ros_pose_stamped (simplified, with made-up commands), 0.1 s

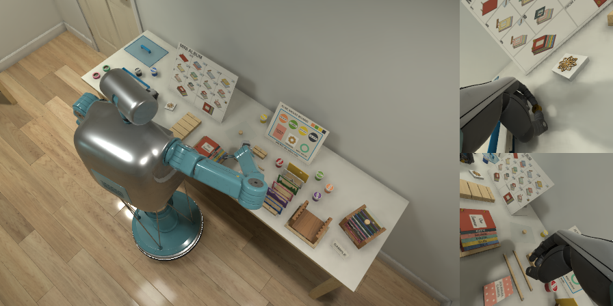R 329 -361 972, 0 0 -100, 95 30 0, 11, tips 15 33 125, 22 60 126, 4 60 125. L 457 320 795, 0 0 -100, -100 1 0, 5, tips 18 -32 106, 18 -60 107, 7 -44 69. Base. Camera -408 -696 2438, 43 24 -87, 50 -86 1
right_pose: {position: {x: 0.3287, y: -0.3611, z: 0.9721}, orientation: {x: -0.590, y: -0.807, z: 0.000, w: 0.001}}
right_gripper: {position: 0.0114}
right_thumb: {thumb_x: 0.0149, thumb_y: 0.0334, thumb_z: 0.1245}
right_index: {index_x: 0.0215, index_y: 0.0598, index_z: 0.1259}
right_middle: {middle_x: 0.0042, middle_y: 0.0599, middle_z: 0.1254}
left_pose: {position: {x: 0.4568, y: 0.3200, z: 0.7954}, orientation: {x: -0.702, y: 0.712, z: -0.001, w: 0.001}}
left_gripper: {position: 0.0046}
left_thumb: {thumb_x: 0.0183, thumb_y: -0.0325, thumb_z: 0.1060}
left_index: {index_x: 0.0184, index_y: -0.0603, index_z: 0.1072}
left_middle: {middle_x: 0.0067, middle_y: -0.0438, middle_z: 0.0691}
base: {forward: 0.0000, left: 0.0000, turn_left: 0.000}

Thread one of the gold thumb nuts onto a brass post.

right_pose: {position: {x: 0.3285, y: -0.3614, z: 0.9721}, orientation: {x: -0.590, y: -0.807, z: 0.000, w: 0.001}}
right_gripper: {position: 0.0115}
right_thumb: {thumb_x: 0.0150, thumb_y: 0.0328, thumb_z: 0.1245}
right_index: {index_x: 0.0215, index_y: 0.0597, index_z: 0.1259}
right_middle: {middle_x: 0.0043, middle_y: 0.0597, middle_z: 0.1253}
left_pose: {position: {x: 0.4568, y: 0.3200, z: 0.7984}, orientation: {x: -0.702, y: 0.712, z: -0.001, w: 0.001}}
left_gripper: {position: 0.0008}
left_thumb: {thumb_x: 0.0182, thumb_y: -0.0339, thumb_z: 0.1046}
left_index: {index_x: 0.0190, index_y: -0.0572, index_z: 0.1058}
left_middle: {middle_x: 0.0067, middle_y: -0.0438, middle_z: 0.0672}
base: {forward: 0.0000, left: 0.0001, turn_left: 0.000}
